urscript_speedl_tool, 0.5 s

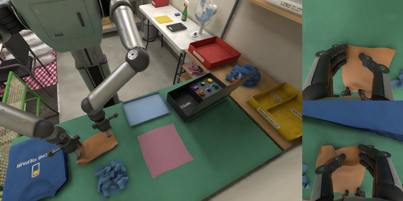R -418 801 232, -1 100 1, -67 -1 74, 32, tips 0 -26 145, 23 23 146, 0 23 146, -23 25 147. L -269 801 348, 1 100 0, 52 -1 -85, 30, tips 0 25 145, 23 -21 147, 0 -23 147, -23 -22 147. Base. Camera 820, 0 81 59, 100 0 0

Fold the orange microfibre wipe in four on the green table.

speedl(in_tool([0.000, -0.001, 0.000, 0.00, 0.00, 0.00]), a=5) # right
rq_move(210) # right
set_thumb([0.000, -0.005, -0.001]) # right
set_index([0.000, -0.014, 0.000]) # right
set_middle([0.000, -0.014, 0.000]) # right
set_ring([0.000, 0.004, -0.001]) # right
speedl(in_tool([0.001, 0.000, -0.001, 0.00, 0.00, 0.00]), a=5) # left
rq_move(217) # left
set_thumb([0.000, 0.005, 0.001]) # left
set_index([0.000, 0.017, 0.000]) # left
set_middle([0.000, 0.016, 0.000]) # left
set_ring([0.000, 0.016, 0.000]) # left
set_base([0.000, 0.000, 0.000])
